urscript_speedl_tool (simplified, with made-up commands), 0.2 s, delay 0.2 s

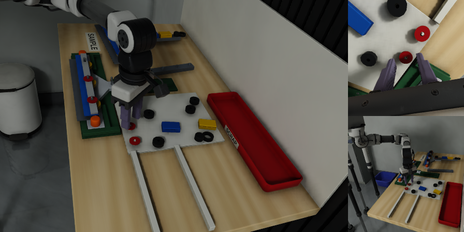R -36 499 572, 0 100 -1, -45 -1 -89, 39. Base. Camera 536, 9 64 77, 99 -15 0

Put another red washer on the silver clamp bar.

speedl(in_tool([0.001, 0.000, 0.007, 0.00, 0.00, 0.00]), a=5)
rq_move(165)
set_base([0.000, 0.000, 0.00])
